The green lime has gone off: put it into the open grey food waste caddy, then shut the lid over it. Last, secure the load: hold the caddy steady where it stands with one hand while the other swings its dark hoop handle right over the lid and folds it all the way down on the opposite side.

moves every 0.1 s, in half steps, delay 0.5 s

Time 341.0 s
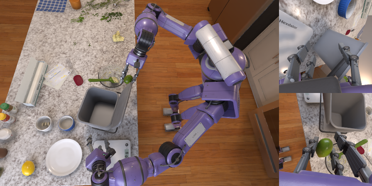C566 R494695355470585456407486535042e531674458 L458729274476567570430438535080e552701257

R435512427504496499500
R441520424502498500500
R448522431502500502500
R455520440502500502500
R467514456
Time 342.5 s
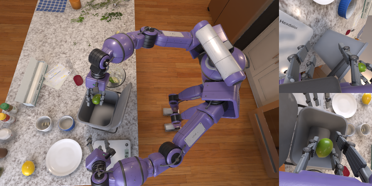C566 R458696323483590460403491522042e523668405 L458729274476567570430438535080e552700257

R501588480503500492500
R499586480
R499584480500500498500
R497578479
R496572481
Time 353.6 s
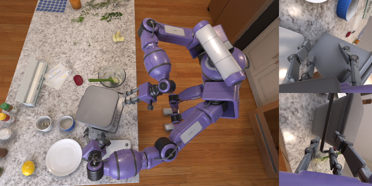C566 R500711328427568495432428516035e523663413 L451735285476567570430438535080e547704263

R484516498 L500504512
R482516498 L502504512
R482518500500502500500 L502502512498500498500
R484516500 L500502512
R486514500 L501502510
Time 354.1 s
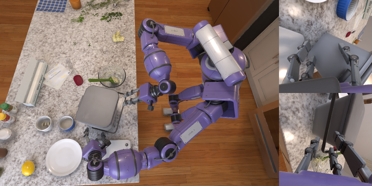C566 R500712328427568495432428516035e523663413 L451735285476567570430438535080e547704263

R490510499 L501504506
R494504499
hold
L500500502
R502500500500500500477
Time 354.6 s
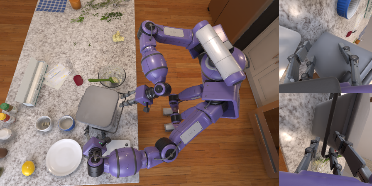C566 R495717328427568496432428516035e522666412 L451736289476568570429439535080e548705263

L500500502
R500500500
hold
hold
hold
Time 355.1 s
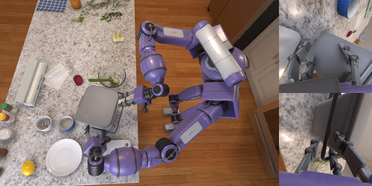C566 R494718328427568496432428516035e522667413 L451736289477568570429439536080e548705263

hold
hold
hold
hold
hold
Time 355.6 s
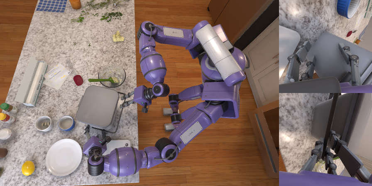C566 R494718328427568496432428516012e522667412 L451736289477568570429439536080e548705263

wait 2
R502490502
R502478502498498500500
R498464502
R496456501498500498500
R490450501
R484444502500500496500 L500502502
R475442505497498492500
R469440506493496489500 L500500500
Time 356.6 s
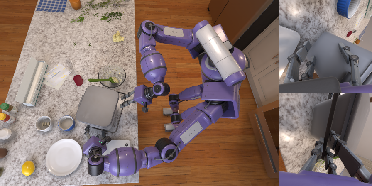C566 R494714328427568495432429516012e523665414 L451736289477568570429439536080e548705263

R461444509488494486500
R456448511482490482500 L500500502
R448454514480488481500
R444458513480490481500
R440466515478492481500
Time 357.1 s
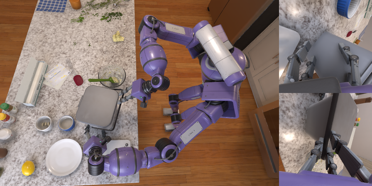C566 R490700329431573493428433517014e524658418 L451737289476568570429439535080e548706263

R438474514478492483500 L500502500
R434484516478492483500
R433492518478492483500
R433500518478494483500 L500500502
R433508518478496483500
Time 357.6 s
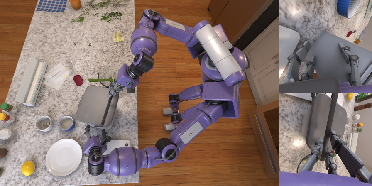C566 R476686333447581475415451520014e525660428 L451737290476568570429439535080e548706263

R435516516478498483500
R440524513480498483517 L500502500
R446530511482498484500
R453534508480498485538 L502502502
R463532505477500489500
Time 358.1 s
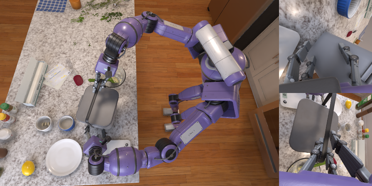C566 R458684337465582454406472521013e523667429 L451737290476568570429439535080e548706262

R473530507473500493540 L500500500
R487520508473500493540
R495516509475502489540 L500500502
R501510506478502485534
R505512505480500481534
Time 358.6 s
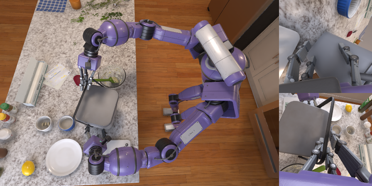C566 R443690340479576439403490521012e521673422 L451737290476568570429439536080e548706262

R507512505486500482500 L500502502
R506516503490502481523
R506516501492502481500
R508518497494500481500
R511520493498500484500
